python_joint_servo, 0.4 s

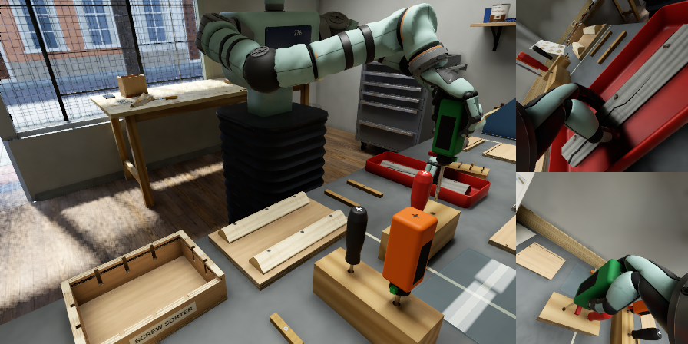R joints 75 27 -48 74 69 -100 97, 632 -56 1065, 3 12 -99, 98 -20 1, 37, tips 9 15 104, 19 63 105, 4 67 105. L joints 59 45 -77 61 140 -61 -68, 513 199 816, 0 0 -100, -1 100 0, 44, tips 13 -9 104, 18 -66 105, 3 -66 105. Torso joints 309. Base. Camera 880 -672 1251, -75 50 -43, 57 82 -5
right.servo_j([1.309, 0.469, -0.841, 1.296, 1.202, -1.750, 1.696])
right.gripper.move(0.037)
right.move_thumb(0.009, 0.015, 0.104)
right.move_index(0.019, 0.063, 0.105)
right.move_middle(0.004, 0.067, 0.105)
left.servo_j([1.038, 0.794, -1.341, 1.064, 2.437, -1.065, -1.190])
left.gripper.move(0.044)
left.move_thumb(0.013, -0.009, 0.104)
left.move_index(0.018, -0.066, 0.105)
left.move_middle(0.003, -0.066, 0.105)
torso.move(0.309)
base.move(0.000, 0.000, 0.000)

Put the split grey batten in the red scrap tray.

right.servo_j([1.312, 0.471, -0.839, 1.300, 1.207, -1.756, 1.699])
right.gripper.move(0.022)
right.move_thumb(0.011, 0.040, 0.097)
right.move_index(0.018, 0.046, 0.101)
right.move_middle(0.004, 0.058, 0.102)
left.servo_j([1.072, 0.824, -1.382, 1.107, 2.462, -1.046, -1.178])
left.gripper.move(0.054)
left.move_thumb(0.013, -0.003, 0.104)
left.move_index(0.018, -0.073, 0.105)
left.move_middle(0.003, -0.073, 0.105)
